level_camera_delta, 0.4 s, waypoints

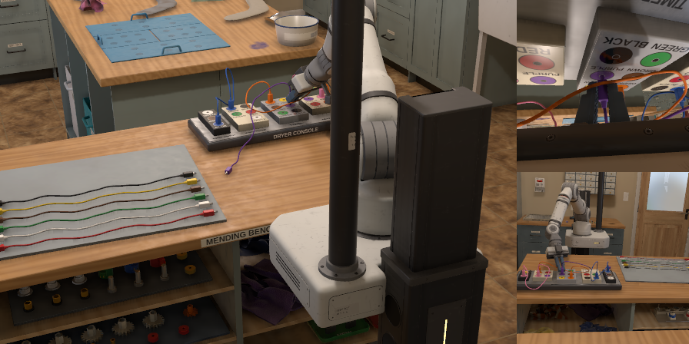R 80 856 2250, -47 70 53, -75 -1 -66, 11. Base. Camera 937, -1 44 90, 100 2 0

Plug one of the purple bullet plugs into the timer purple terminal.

R500518498499500499489 B500500500
